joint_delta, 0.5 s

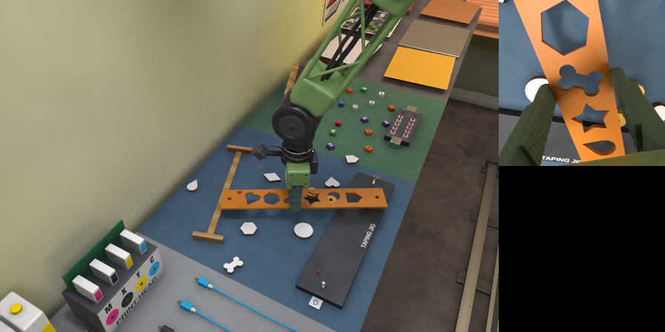R joints -3 32 124 -5 25 -22, 691 19 53, -1 -4 -100, 48 -88 3, 57. Torso joints 602. Base. Camera 449 649 753, 37 -65 -67, -87 -50 -1

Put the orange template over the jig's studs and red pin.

R498469568529458284491 B500500500
